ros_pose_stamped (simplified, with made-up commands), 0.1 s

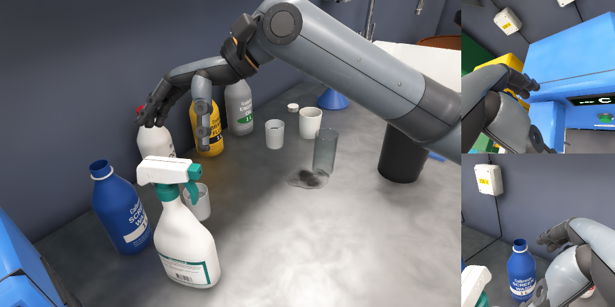R 594 -497 260, 30 53 -79, 93 -34 12, 96, tips 17 -13 122, 29 106 123, 6 107 125, -18 107 121. L 600 -91 337, 0 0 -100, -100 0 0, 96, tips 17 13 122, 29 -106 123, 6 -107 125, -18 -107 121. Camera 402 -146 492, 23 -77 -60, -97 -22 -9
right_pose: {position: {x: 0.5941, y: -0.4972, z: 0.2602}, orientation: {x: -0.764, y: -0.560, z: -0.292, w: 0.133}}
right_gripper: {position: 0.0960}
right_thumb: {thumb_x: 0.0168, thumb_y: -0.0127, thumb_z: 0.1219}
right_index: {index_x: 0.0291, index_y: 0.1060, index_z: 0.1235}
right_middle: {middle_x: 0.0056, middle_y: 0.1070, middle_z: 0.1246}
right_ring: {ring_x: -0.0180, ring_y: 0.1068, ring_z: 0.1211}
left_pose: {position: {x: 0.5999, y: -0.0914, z: 0.3366}, orientation: {x: -0.707, y: 0.707, z: 0.000, w: 0.000}}
left_gripper: {position: 0.0960}
left_thumb: {thumb_x: 0.0168, thumb_y: 0.0126, thumb_z: 0.1220}
left_index: {index_x: 0.0291, index_y: -0.1060, index_z: 0.1235}
left_middle: {middle_x: 0.0056, middle_y: -0.1069, middle_z: 0.1246}
left_ring: {ring_x: -0.0180, ring_y: -0.1070, ring_z: 0.1210}

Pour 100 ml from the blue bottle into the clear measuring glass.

right_pose: {position: {x: 0.6189, y: -0.5036, z: 0.2443}, orientation: {x: -0.764, y: -0.517, z: -0.354, w: 0.153}}
right_index: {index_x: 0.0291, index_y: 0.1059, index_z: 0.1235}
left_pose: {position: {x: 0.5998, y: -0.0913, z: 0.3367}, orientation: {x: -0.707, y: 0.707, z: 0.000, w: 0.000}}
